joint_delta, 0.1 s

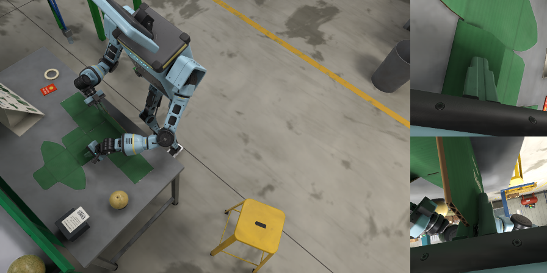R joints 27 18 -17 117 69 -89 131, 380 -67 121, 2 80 -60, -100 2 0, 3. L joints 63 21 -62 73 56 -39 51, 622 39 36, 50 -55 -67, 0 -77 64, 0. Torso joints 480. Base. Camera 772 908 1647, -40 -25 -88, -67 74 9

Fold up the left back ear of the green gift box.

R508500492495499492499497 L500488496485492499501500 B500500500
